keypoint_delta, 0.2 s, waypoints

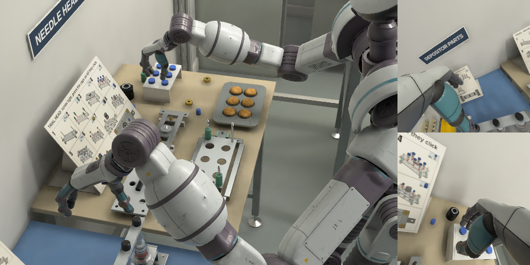R -196 1219 1830, 0 100 -1, -81 0 59, 42, tips 21 27 153, 33 89 155, 9 89 154. L -263 988 922, 0 100 0, 100 0 -7, 119, tips 21 14 152, 30 -130 154, 6 -130 154. Base. Camera 1349, -2 64 77, 100 3 0

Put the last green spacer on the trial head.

R478505545497501491504500513t500500500i500500500m500500500 L500500500500501500500501500 B500500500
